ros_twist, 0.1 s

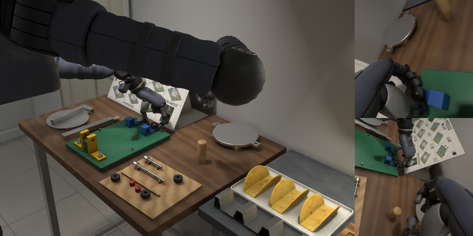R 510 -140 221, 0 0 -100, 34 94 0, 14, tips 18 26 107, 18 67 108, 6 44 74, -10 40 66, -21 39 59. L 526 134 47, 0 0 -100, -74 67 0, 31, tips 15 -23 124, 24 -70 125, 6 -70 125, -10 -40 66, -22 -39 60. Base. Camera -164 -884 699, 55 70 -46, 79 -61 0

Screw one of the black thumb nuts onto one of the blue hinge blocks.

right_twist: {linear: {x: 0.000, y: 0.000, z: 0.000}, angular: {x: 0.00, y: 0.00, z: 0.00}}
right_gripper: {position: 0.014}
right_thumb: {thumb_x: 0.000, thumb_y: 0.000, thumb_z: 0.000}
right_index: {index_x: 0.000, index_y: 0.000, index_z: 0.000}
right_middle: {middle_x: 0.000, middle_y: 0.000, middle_z: 0.000}
right_ring: {ring_x: 0.000, ring_y: 0.000, ring_z: 0.000}
right_little: {little_x: 0.000, little_y: 0.000, little_z: 0.000}
left_twist: {linear: {x: 0.001, y: -0.003, z: 0.000}, angular: {x: 0.00, y: 0.00, z: 0.00}}
left_gripper: {position: 0.029}
left_thumb: {thumb_x: 0.001, thumb_y: -0.029, thumb_z: 0.000}
left_index: {index_x: 0.003, index_y: 0.032, index_z: -0.002}
left_middle: {middle_x: 0.014, middle_y: 0.020, middle_z: 0.000}
left_ring: {ring_x: 0.000, ring_y: 0.000, ring_z: 0.000}
left_little: {little_x: 0.000, little_y: 0.000, little_z: 0.000}
cmd_vel: {linear: {x: 0.000, y: 0.000}, angular: {z: 0.00}}
